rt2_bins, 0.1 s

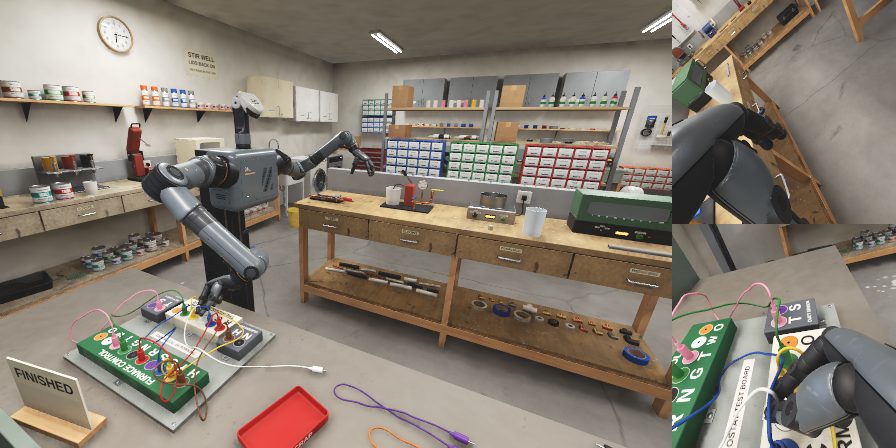R 298 -478 80, -3 -75 -66, -96 20 -18, 0, tips 20 37 125, 24 51 125, 6 45 64, -14 42 56. L 329 639 357, 0 0 -100, -100 0 0, 96, tips 17 13 122, 29 -106 123, 6 -107 125, -18 -107 121. Base. Camera 1031 -993 634, -44 84 -32, 88 47 2

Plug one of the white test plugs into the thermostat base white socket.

0 128 128 128 128 128 128 255 128 128 128 128 128 128 128 128 128 128 128 128 128 128 128 128 128 128 0 128 128 128 128 128 128 128 128 128 128 128 128 128 128 128
